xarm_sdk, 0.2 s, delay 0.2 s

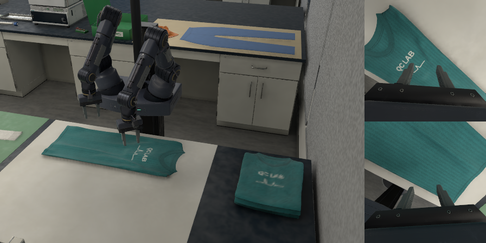R 342 -127 145, 0 -1 -100, 60 -80 1, 53. L 507 156 142, 0 1 -100, 60 -80 -1, 53. Base. Camera 1796 743 1128, -82 -22 -53, -26 97 0
right.set_servo_cartesian([341.6, -127.2, 145.2, 179.4, 0.1, 36.8])
right.set_gripper_position(412)
left.set_servo_cartesian([507.1, 155.8, 142.5, -179.4, -0.1, 36.7])
left.set_gripper_position(408)
base.move(0.0, 0.0, 0.0)

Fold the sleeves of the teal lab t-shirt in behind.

right.set_servo_cartesian([322.1, -70.4, 128.3, 179.7, 0.0, 21.2])
left.set_servo_cartesian([520.7, 97.6, 124.4, -179.7, -0.2, 21.1])
base.move(0.1, -0.1, 0.0)
